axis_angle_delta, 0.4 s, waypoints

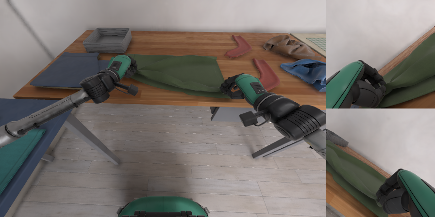R 534 -226 840, 58 20 -79, 79 11 60, 0, tips 16 53 119, 17 58 126, 4 50 123, -12 50 122, -28 52 109. L 661 129 838, 65 -15 -74, -72 19 -67, 0, tips 18 -48 120, 21 -60 125, 4 -57 124, -12 -53 122, -28 -54 109. Base. Head 0 35. Camera 210 0 1150, 61 0 -79, 0 -100 0

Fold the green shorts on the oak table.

right position: -1.3 -0.1 -1.0; rotation: 0.24 0.45 0.86 1.2; thumb: 0.3 1.7 -1.0; index: 0.3 -2.0 -0.8; middle: 0.1 -0.2 -0.2; ring: 0.0 0.0 0.0; little: 0.0 0.0 0.0
left position: -0.5 0.1 -0.7; thumb: 0.1 -1.8 -1.0; index: -0.1 1.9 -0.8; middle: 0.1 0.8 -0.4; ring: 0.0 0.0 0.0; little: 0.0 0.0 0.0
base: 0.0 0.0 0.0
